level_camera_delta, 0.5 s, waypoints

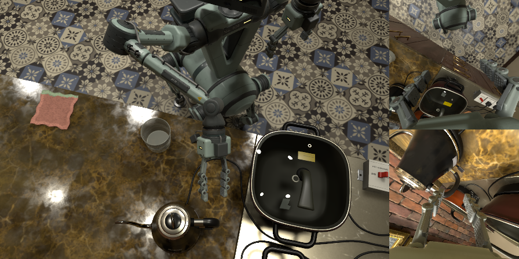R 60 852 175, 2 56 -83, 89 37 27, 52. L 279 720 584, 0 100 0, 86 0 51, 116. Camera 1895, 0 92 40, 100 0 0

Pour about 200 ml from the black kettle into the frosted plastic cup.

R507522472487500499500 L500500500
